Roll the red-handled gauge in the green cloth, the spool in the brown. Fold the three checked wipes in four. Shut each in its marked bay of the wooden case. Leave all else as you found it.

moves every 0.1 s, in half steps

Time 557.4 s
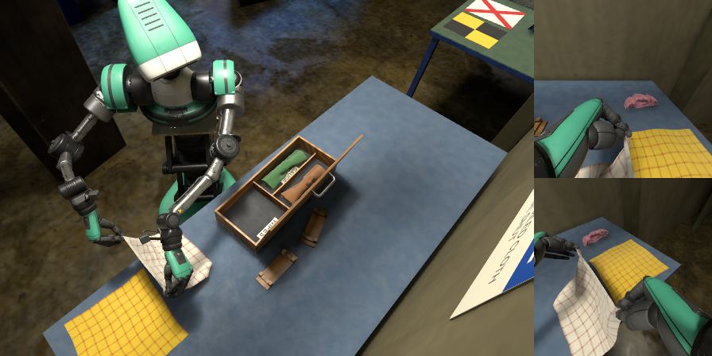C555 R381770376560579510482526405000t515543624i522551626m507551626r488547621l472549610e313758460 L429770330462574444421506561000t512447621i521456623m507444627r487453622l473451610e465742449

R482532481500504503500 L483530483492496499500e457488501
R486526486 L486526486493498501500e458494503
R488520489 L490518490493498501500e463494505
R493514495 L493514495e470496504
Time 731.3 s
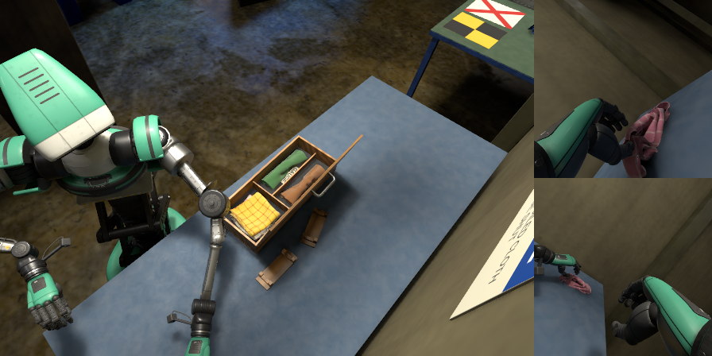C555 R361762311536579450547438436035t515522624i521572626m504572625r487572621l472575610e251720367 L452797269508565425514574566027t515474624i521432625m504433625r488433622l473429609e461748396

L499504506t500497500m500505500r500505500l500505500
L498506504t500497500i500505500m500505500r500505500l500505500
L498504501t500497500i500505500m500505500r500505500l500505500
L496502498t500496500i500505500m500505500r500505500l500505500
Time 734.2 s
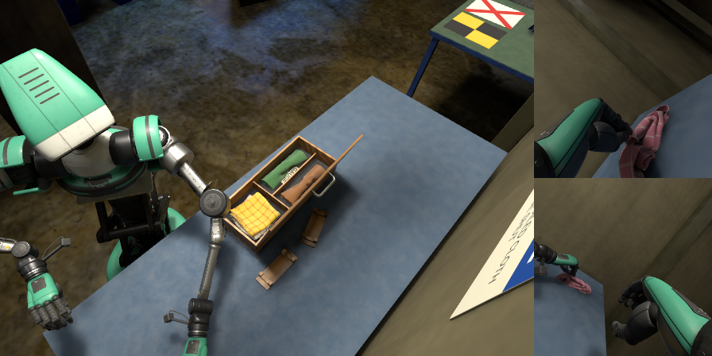C555 R361762311536579450547438436035t515522624i521572626m504572625r487572621l472575610e251720367 L450796269507567426512573568000t514454623i523452625m504454625r488453622l473451609e461748397

L497474497508500504500
L497476497508500504500
L496478498505500503500
L494484499504500502500
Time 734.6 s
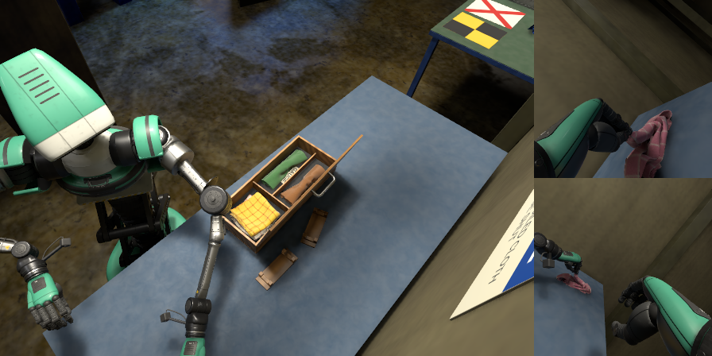C555 R361762311536579450547438436035t515522624i521572626m504572625r487572621l472575610e251720367 L449791269505571429510570571000t514454623i523452625m504454625r488453622l473451609e462743396

L500490500504498502500
hold
hold
L498500501
hold
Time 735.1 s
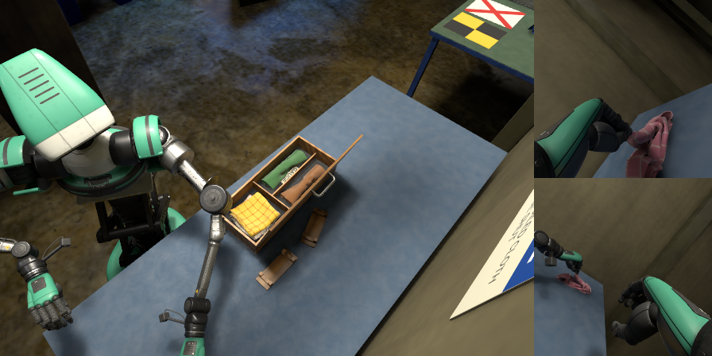C555 R361762311536579450547438436035t515522624i521572626m504572625r487572621l472575610e251720367 L449790269506572431509569572000t514454623i523452625m504454625r488453622l473451609e463741396

hold
L498494501
L497486500
L494472499504500502500
L494460499507500502500e503452495
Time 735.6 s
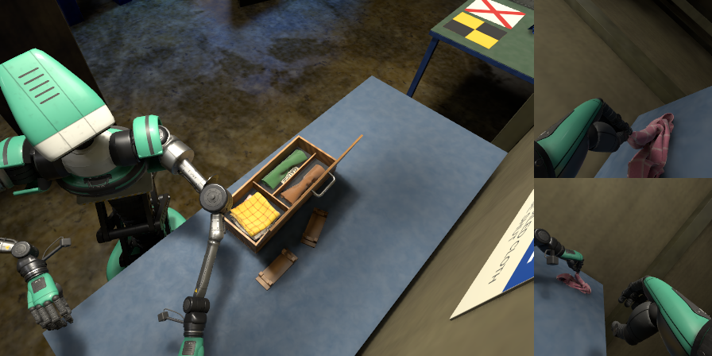C555 R361762311536579450547438436035t515522624i521572626m504572625r487572621l472575610e251720367 L448788269505573431509568573000t514454623i523452625m504454625r488453622l473451609e463739396

L493450501507500502500e502440493
L490446500508500504500
L490444500510500502500
L490444500510500502500
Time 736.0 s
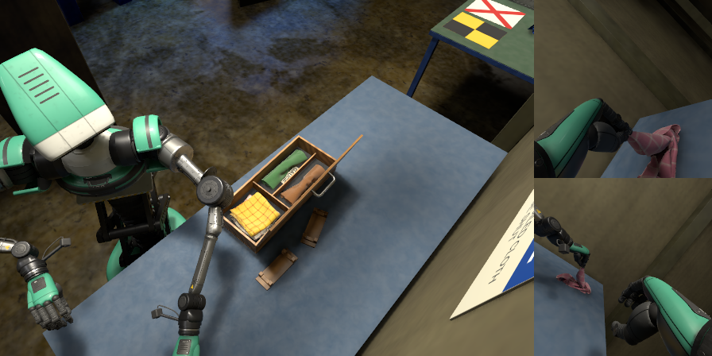C555 R361762311536579450547438436035t515522624i521572626m504572625r487572621l472575610e251720367 L446778269504576436507564576000t514454623i523452625m504454625r488453622l473451609e463727395

L490444503510498502500
L489442506511498504500
L488442510510500502500
L487444513510500502500
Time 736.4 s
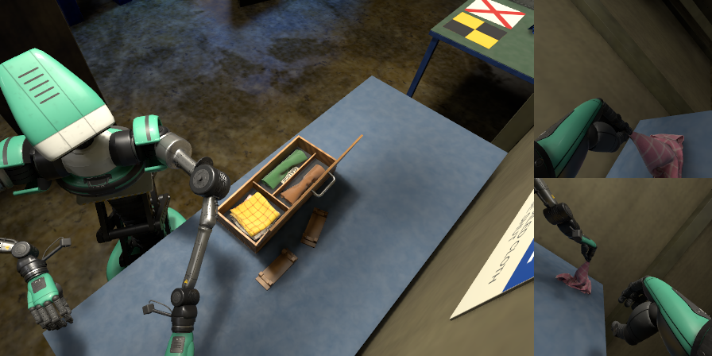C555 R361762311536579450547438436035t515522624i521572626m504572625r487572621l472575610e251720367 L444767270502581441506559581000t514454623i523452625m504454625r488453622l473451609e461712395

L487448516510500502500e483434511
L484448518508500501500e484438515
L486450521508498501500e480438514
L485450523508500501500e476436514
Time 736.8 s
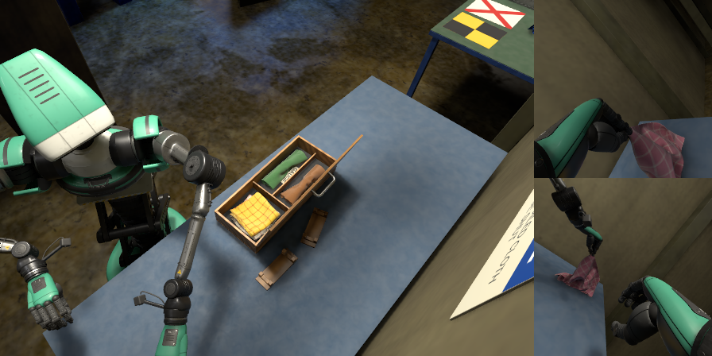C555 R361762311536579450547439436035t515522624i521572626m504572625r487572621l472575610e251720367 L441757274501584446504554584000t514454623i523452625m504454625r488453622l473451609e458699398

L485450523510500502500e475440517
L485450523510500502500e484452521
L485450523510498502500e490462523
L485452525508500501500e493466523
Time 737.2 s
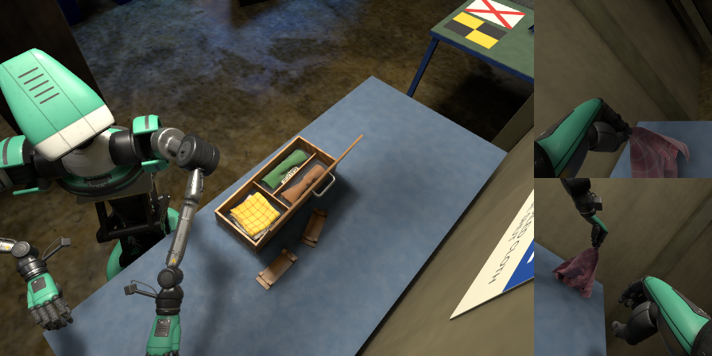C555 R361762311536579450547438436035t515522624i521572626m504572625r487572621l472575610e251720367 L438746279500587451503549587000t514454623i523452625m504454625r488453622l473451609e455690402

L484454528508500501500e494468525
L484456531508500504500e496470527
L484460534508500504500e505478529
L483464537507500502500e518490532
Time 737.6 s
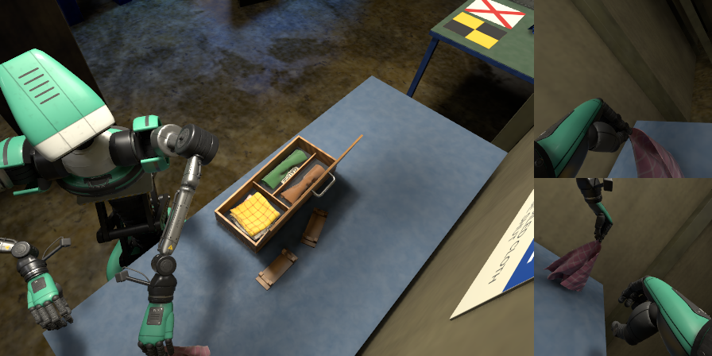C555 R361762311536579450547438436035t515522624i521572626m504572625r487572621l472575610e251720367 L435738285499590456503544590000t514454623i523452625m504454625r488453622l473451609e455684408

L484466541506500501500e525498534
L484472544504500499500e528506534
L484472547504500499500e530510535
L484474547506500501500e529510533
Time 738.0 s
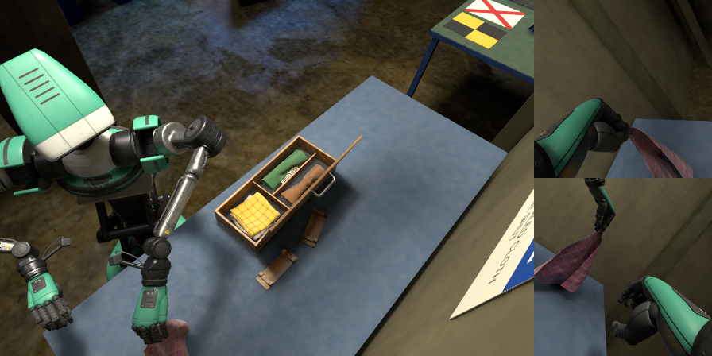C555 R361762311536579450547439436035t515522624i521572626m504572625r487572621l472575610e251720367 L431731294499591459503541591000t514454623i523452625m504454625r488453622l473451609e460685415

L484472547506500501500e528512531
L485476545e525514528
L487478541504500499500e524518524
L488480536e521516519
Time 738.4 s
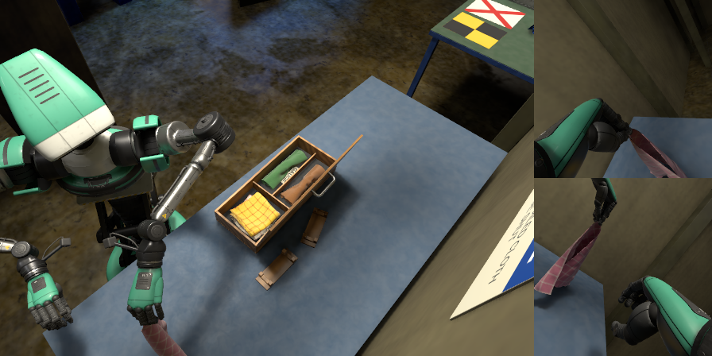C555 R361762311536579450547438436035t515522624i521572626m504572625r487572621l472575610e251720367 L428726303499592461503539592000t514454623i523452625m504454625r488453622l473451609e466687421

L490486526503500500500e516516510
L495490517503500500500e511512507
L498496507
hold
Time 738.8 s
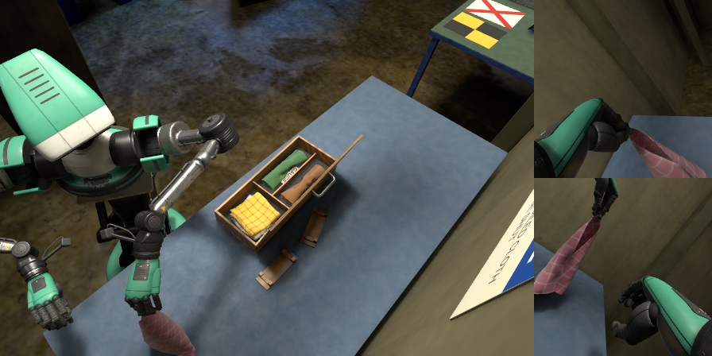C555 R361762311536579450547439436035t515522624i521572626m504572625r487572621l472575610e251720367 L427724307499593462503538593000t514454623i523452625m504454625r488453622l473451609e468690423

hold
hold
hold
hold
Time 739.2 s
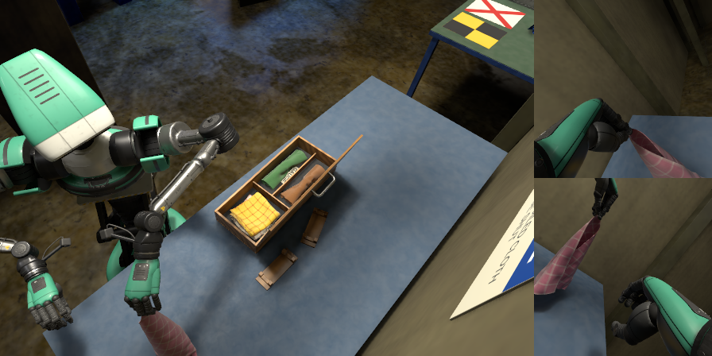C555 R361762311536579450547438436035t515522624i521572626m504572625r487572621l472575610e251720367 L427724307499593463503537593000t514454623i523452625m504454625r488453622l473451609e468690423

hold
hold
hold
hold
